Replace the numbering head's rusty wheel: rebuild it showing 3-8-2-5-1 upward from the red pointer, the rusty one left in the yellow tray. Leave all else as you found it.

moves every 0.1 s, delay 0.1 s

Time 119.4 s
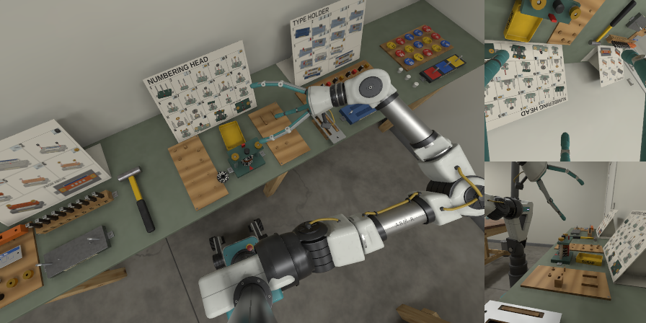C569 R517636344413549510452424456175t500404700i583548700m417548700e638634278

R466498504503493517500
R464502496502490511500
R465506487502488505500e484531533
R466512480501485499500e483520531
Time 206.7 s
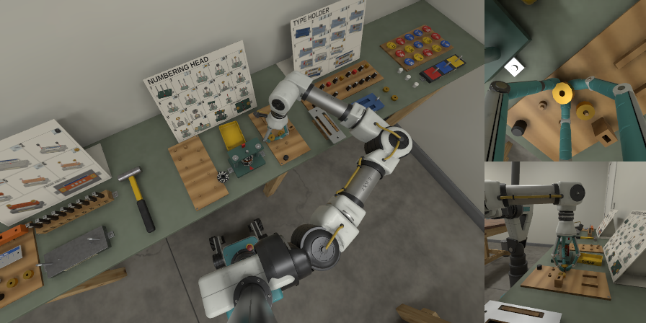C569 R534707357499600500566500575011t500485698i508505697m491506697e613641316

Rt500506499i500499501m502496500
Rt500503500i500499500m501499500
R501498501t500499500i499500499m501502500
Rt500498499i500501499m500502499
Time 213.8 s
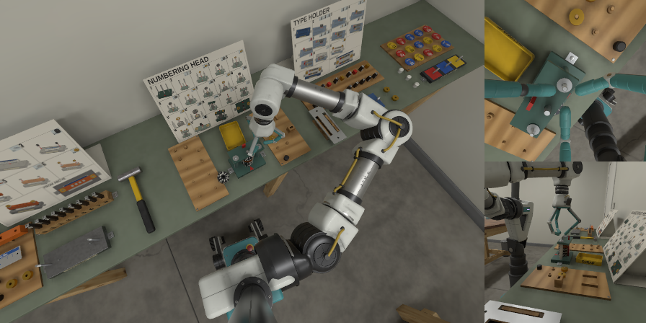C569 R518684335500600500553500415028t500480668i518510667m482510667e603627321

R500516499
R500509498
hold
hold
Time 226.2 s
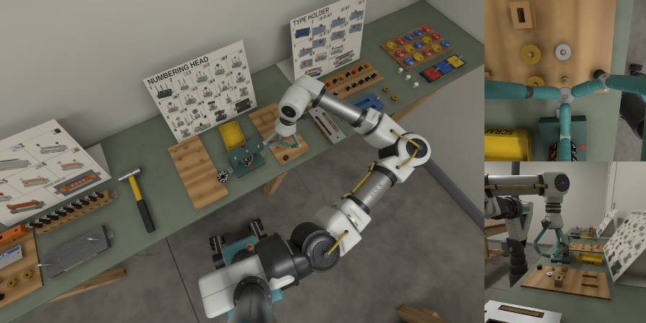C569 R541703347500600500493500400016t500486666i514507667m487507667e620637309

R499526498
hold
R499505499
hold
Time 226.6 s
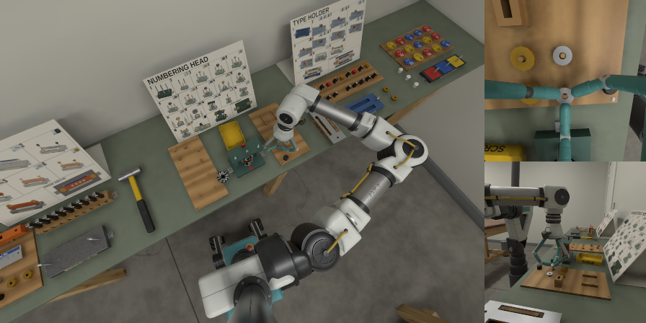C569 R541710346500600500493500400016t500486666i514507667m487507667e620639308

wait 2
R500499498
R500500498
R500502498
R499504498
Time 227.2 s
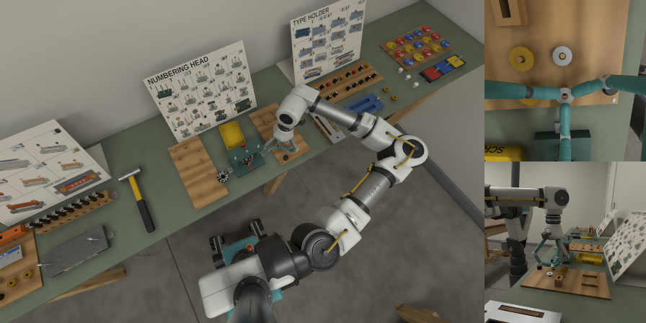C569 R541711346500600500493500400016t500486666i514507667m487507667e621639308

R499506499
R499506499
R499504499
hold
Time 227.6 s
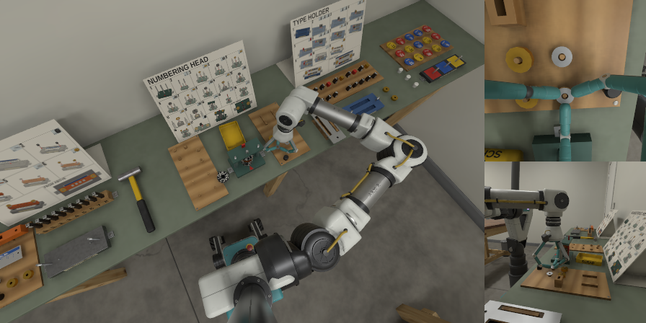C569 R541713346500600500492500400016t500486666i514507667m487507667e621640309

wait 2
Rt500504498i494498497m506497497
Rt500501499i498499499m502499499
Rt500499500i501500500m499500500
Rt500498500i501501500m499501500
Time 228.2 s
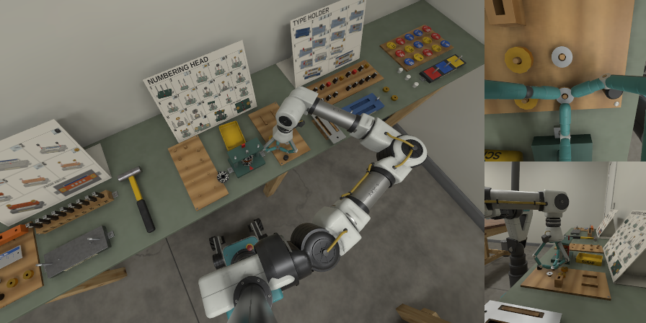C569 R540713346500600500492500400017t500486666i514507667m487507667e621640309

Rt500498500i502501500m498501500
Rt500497500i503502500m497502500
Rt500495500i504503500m495503500
Rt500495501
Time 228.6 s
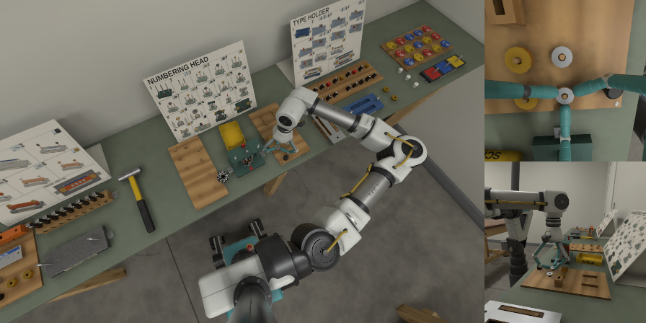C569 R541713346500600500492500400023t500483666i517509667m484509667e621640309

hold
hold
R500497499
R500490499
R499480499
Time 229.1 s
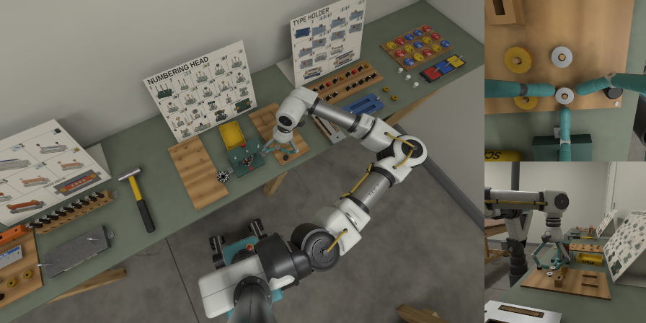C569 R541713346500600500493500400030t500479667i519511667m481511667e621640308

R499466499
R499454499
R499444498e498484501
R497437497m497502501e495482501
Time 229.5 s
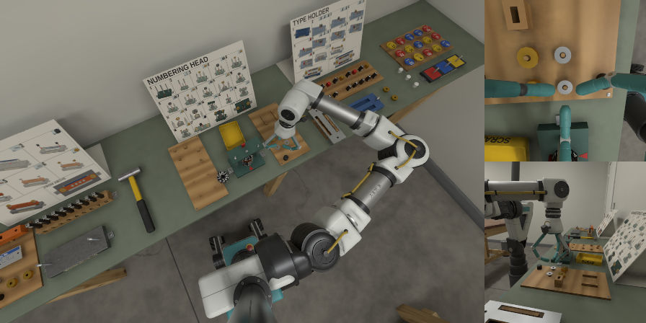C569 R541702346500600500492500400029t500479667i519511667m483510667e620638308

R498437498e495481502
R499441499e493482503
R499448499
R500458498
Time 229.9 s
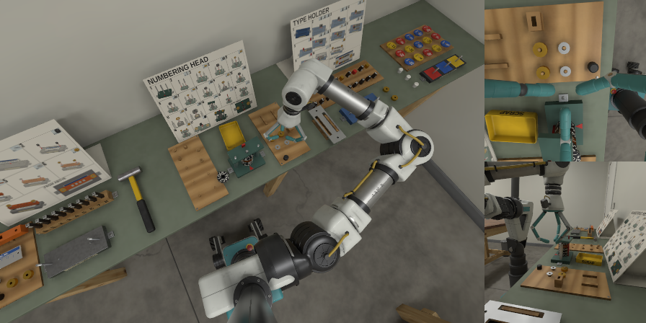C569 R541682347500600500492500400031t500479667i519511667m481511668e619632309

R499473498
hold
hold
hold
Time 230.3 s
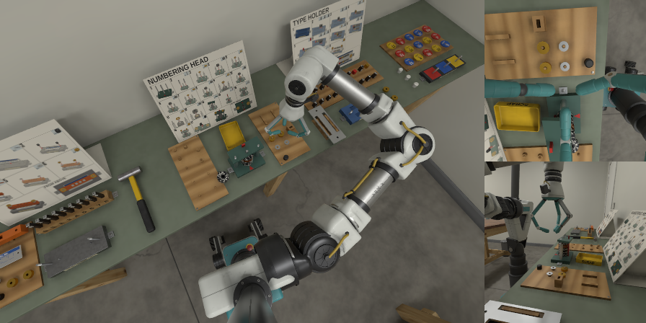C569 R541674346500600500493500400031t500479667i519511667m481511668e617628310

R500498499
hold
Rt500496504i502501504m498501503
Rt500480519i515509519m485509518
Rt500454530i538522530m462522530
Rt500441524i547527525m453527525
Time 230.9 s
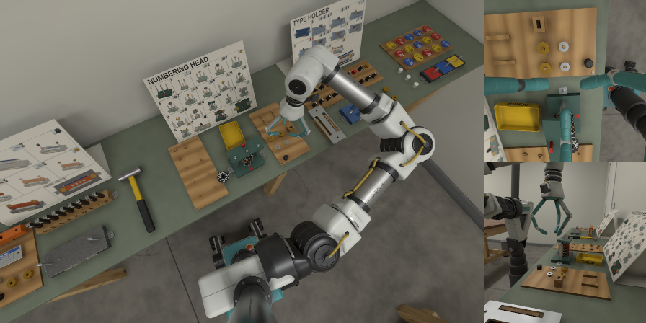C569 R541674347500600500493500400081t500452690i540523690m460523690e617628310

Rt500454510i538522511m462521511
Rt500476501i524514501m476514501
Ri512507499
hold
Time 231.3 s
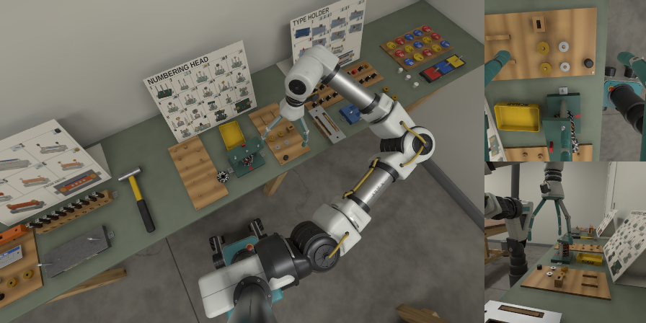C569 R541674347500600500492500400175t500404700i581547700m419547700e617628310

hold
R493499497500497500500t500506500i495497500m505497500
R486499495500494500500t500511500i490494500m510494500
R481499493500492500500t500511500i491495500m509494500
R479499493500492500500t500511499i491495499m509495499
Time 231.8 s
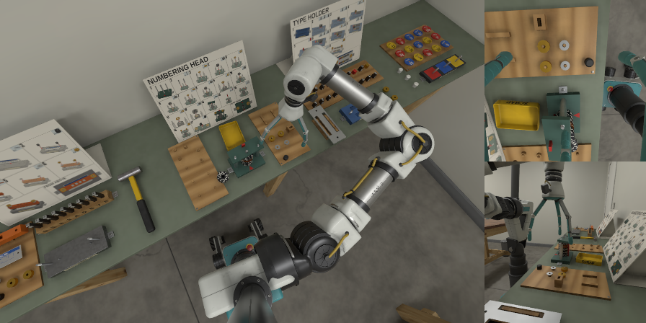C569 R538674346500600500496500400161t500413700i575543700m425543700e615627312

R480500492500492500500t500511500i491495500m509495500
R480500492500492500500t500511500i490494500m510495500
R480500493500491500500t500512500i490494500m510494500
R480499493500491500500t500511500i490494500m510494500
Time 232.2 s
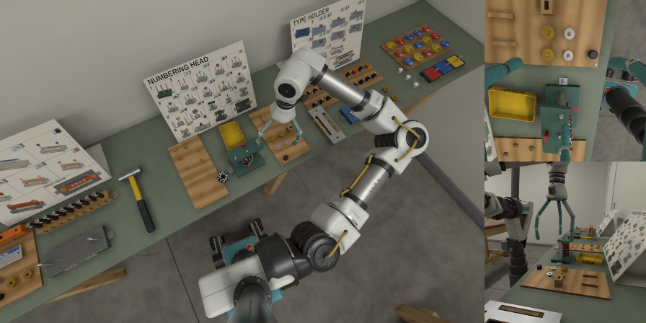C569 R532674344500600500506500400132t500428700i563536700m437536700e611626315

R480499493500491500500t500511500i490494500m510494500
R480499493500492500500t500512500i490494500m510494500e490496507
R480500493500492500500t500511500i490494500m510494500e491495506
R480500493500492500500t500512500i490494500m510494500
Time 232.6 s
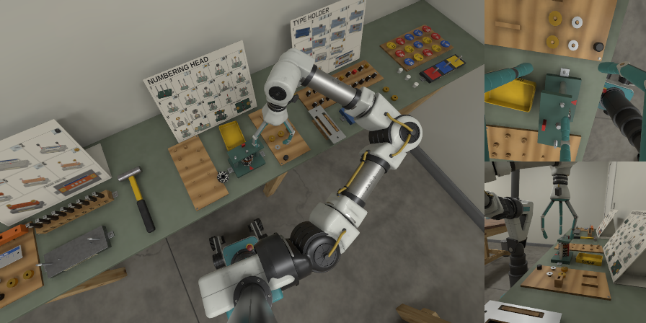C569 R526674342500600500515500401104t500442700i551529700m449529700e608625317

R480499493500491500500t500512500i490494500m510494500
R480499492500491500500t500512500i490494500m510494500
R480500493500491500500t500512500i489494500m510494500
R480500493500492501500t500512500i489494500m511494500
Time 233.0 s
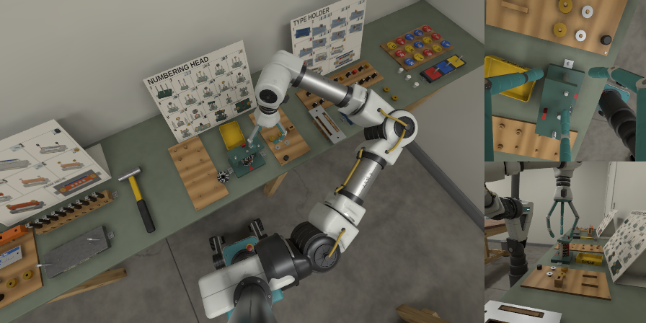C569 R520674340501600500524500403073t500459700i538522700m462522700e603622320

R480499493500492501500t500513500i489494500m511494500
R480499493500492500500t500512500i489494500m511494500
R480500493500491500500t500506500i495497500m505497500
R480500493500491500500t500503500i495497500m505497500
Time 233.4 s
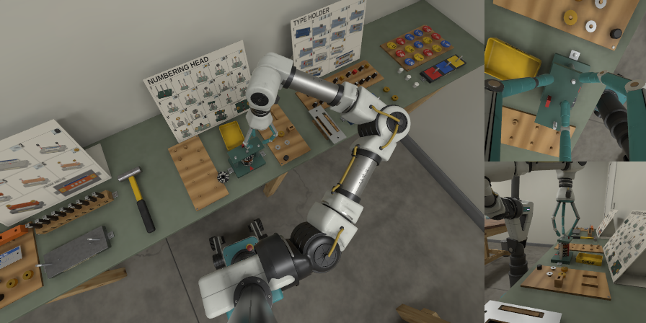C569 R514674338500600500534500406040t500476700i524514700m476514700e598621323

R480500493500491500500t500505499i495497499m505497499
R481500493501492500500t500512496i485492495m514492495
R481504493501492500500t500499500i499500500m501500500
R484508494500493500500i504502502m496502502
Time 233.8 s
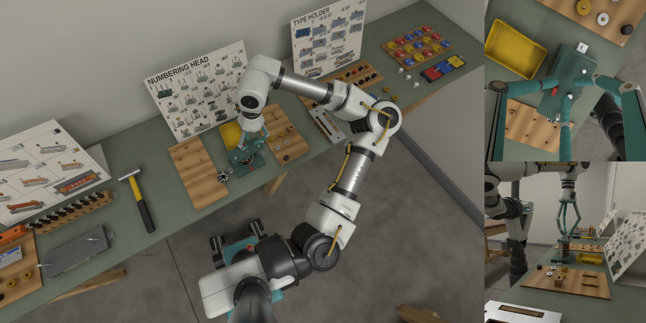C569 R507675336501600500544500410014t500486697i511507697m488507697e592620326

R489515495500495500500e496503503
R494519497
R498516498
hold
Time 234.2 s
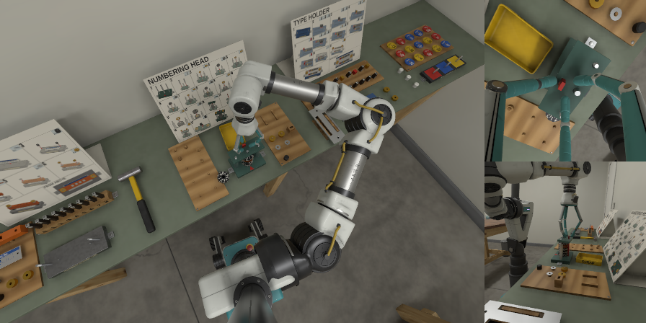C569 R503679335501600500549500413029t500479699i518510700m482510700e590621327

hold
hold
Rt500503500i497498500m503499500
Rt500505500i495497500m505497500
